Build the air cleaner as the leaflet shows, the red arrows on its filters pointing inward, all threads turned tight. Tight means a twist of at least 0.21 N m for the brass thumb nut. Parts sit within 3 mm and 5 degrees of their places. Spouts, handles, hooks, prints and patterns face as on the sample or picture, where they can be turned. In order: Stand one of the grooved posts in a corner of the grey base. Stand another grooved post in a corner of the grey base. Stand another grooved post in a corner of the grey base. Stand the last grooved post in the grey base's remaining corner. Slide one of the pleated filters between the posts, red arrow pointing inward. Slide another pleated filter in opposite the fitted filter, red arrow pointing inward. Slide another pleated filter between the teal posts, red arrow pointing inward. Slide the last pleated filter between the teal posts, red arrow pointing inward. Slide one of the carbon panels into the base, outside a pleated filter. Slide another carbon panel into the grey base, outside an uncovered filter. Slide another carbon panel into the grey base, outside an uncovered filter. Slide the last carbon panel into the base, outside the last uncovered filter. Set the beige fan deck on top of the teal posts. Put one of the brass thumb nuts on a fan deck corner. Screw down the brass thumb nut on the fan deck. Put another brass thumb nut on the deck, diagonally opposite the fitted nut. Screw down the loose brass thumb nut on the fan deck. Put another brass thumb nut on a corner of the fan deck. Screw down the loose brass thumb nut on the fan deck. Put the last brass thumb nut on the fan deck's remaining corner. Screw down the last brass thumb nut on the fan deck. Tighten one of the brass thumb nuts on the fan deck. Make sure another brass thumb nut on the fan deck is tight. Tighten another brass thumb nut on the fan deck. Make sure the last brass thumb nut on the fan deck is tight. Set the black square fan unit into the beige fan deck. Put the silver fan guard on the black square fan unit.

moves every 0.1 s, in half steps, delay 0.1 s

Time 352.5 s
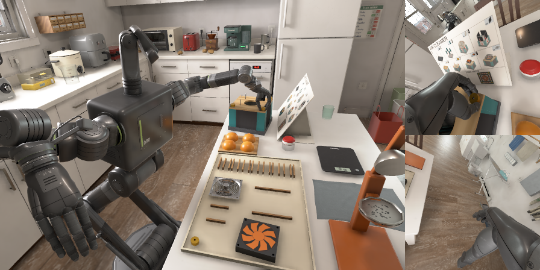C528 R434597338500600500566500425096t515488623i521606624m504606625r487607622l472604602e344568375 L577636571500600500401500485017t515469624i524437625m505437625r490460559l479460553e482607594

L503498499500574500500m500517492l500500498e494510500
L503498499500574500500t504464483l500499498
L503498499501574498500t503465484i496519493m500516493r499499499l500499499
L501498496503574499500t503467485m499515493e521496495
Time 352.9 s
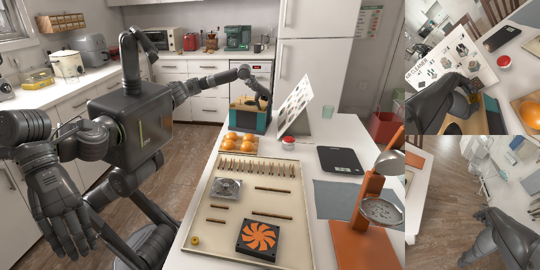C528 R434597338500600500566500425096t515488623i521606624m504606625r487607622l472604602e344568375 L577636571500600499406500535017t515469624i524437625m506437625r490459557l479459551e482608593

L501498496503574499500t503467485i497518493r500499499
L503498497502576501500t502469486m500514494r500498499
L503498497500576500500i497517493
L501498496500576500500
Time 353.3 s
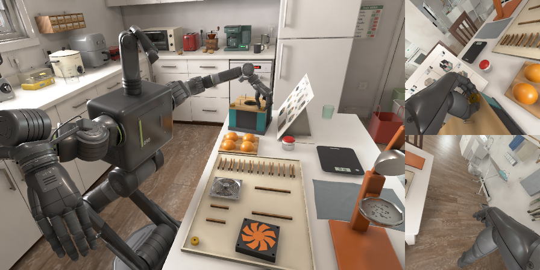C528 R434597339500600500566500425096t515488623i521606624m504606625r487607622l472604602e344568375 L577636571501600500437501577017t515470624i525438625m505437625r490457556l478458551e490604592

L501498496502574501500t502469487i496516494m500513494
L501498496502574501500t502468486i497517494
L501498496502574501500t502467486m500514494
L501498496502572501500
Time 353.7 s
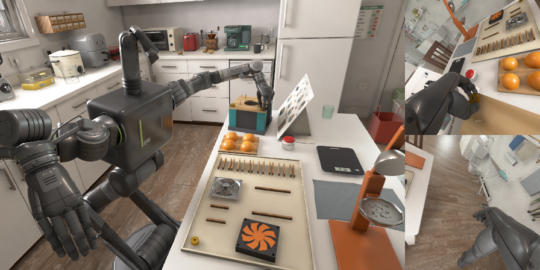C528 R434597339500600500566500425096t515488623i521606624m504606625r487607622l472604602e344568375 L577636571501600499476501597018t516470624i524437625m505437625r490457556l478458551e502595588

L501498496502546501500
L500498496502520501500
Lt498468486m500512494
hold
